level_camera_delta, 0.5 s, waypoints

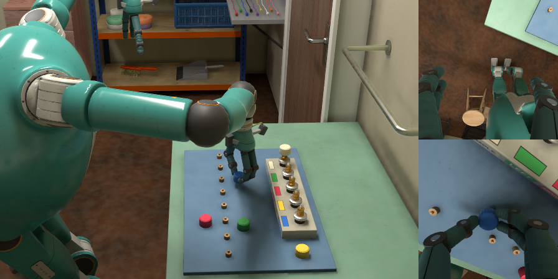R 79 832 1301, 0 100 1, 58 1 -81, 23, tips 0 -22 145, 12 18 146, -12 19 146. L -224 567 1619, 0 100 0, 33 0 -94, 126, tips 0 75 145, 12 -74 147, -12 -74 147. Base. Camera 880, 0 49 87, 100 0 0

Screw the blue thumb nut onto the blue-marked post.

R539467442500465500485t500511496i500490496m500493498 L500500500
